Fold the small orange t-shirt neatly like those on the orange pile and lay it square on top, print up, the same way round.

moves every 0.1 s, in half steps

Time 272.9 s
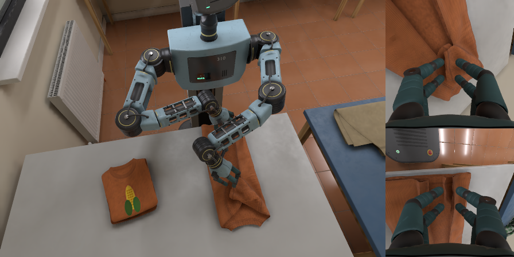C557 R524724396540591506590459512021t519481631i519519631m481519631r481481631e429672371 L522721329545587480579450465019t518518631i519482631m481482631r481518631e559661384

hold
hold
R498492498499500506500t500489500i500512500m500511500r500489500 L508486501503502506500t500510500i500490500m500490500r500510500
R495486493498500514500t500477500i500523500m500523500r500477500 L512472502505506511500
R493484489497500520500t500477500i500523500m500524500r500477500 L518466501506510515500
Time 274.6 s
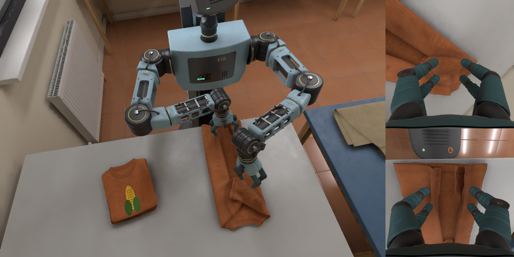C557 R521722390513599502598487513071t519456631i519543631m481544631r481457631e441664368 L541711327517596480566474430039t518528631i519472631m481472631r481528631e589656388

R497502494498500512500 L549490495507528509500
R499502496496500514500 L543492496507528509500
R499502496496500514500 L537494497507528509500
R500502498498500514500 L529496498507526509500
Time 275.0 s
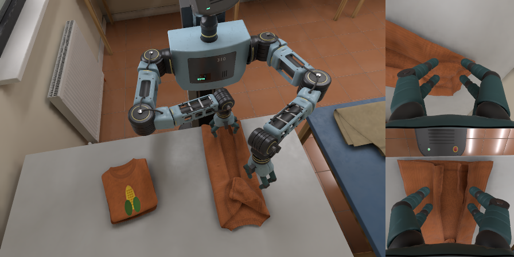C557 R521723389507600501599493514071t519456631i519543631m481544631r481457631e445663367 L548709326510598482557480420039t518528631i519472631m481472631r481528631e596657391

R500500500498500512500 L520496499507526509500
L510496499505518507500
hold
hold
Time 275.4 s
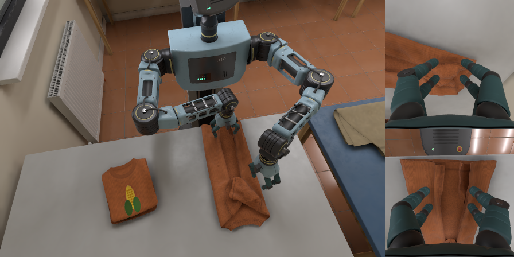C557 R521723388501600501599499514071t519456631i519543631m481544631r481457631e447663367 L551709325503599485547485413039t518528631i519472631m481472631r481528631e599657392

hold
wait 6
R502506500
R506512501
R508516501
